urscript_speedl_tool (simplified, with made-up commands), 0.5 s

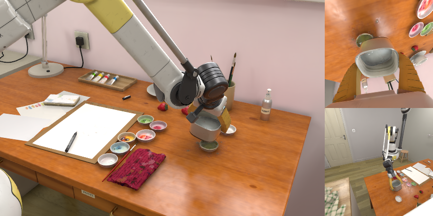R 148 555 939, 10 80 59, -86 -23 46, 93. Camera 635, 0 47 88, 100 0 0

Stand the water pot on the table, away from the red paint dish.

speedl(in_tool([0.097, -0.127, -0.115, 0.42, 0.26, 0.18]), a=5)
rq_move(61)
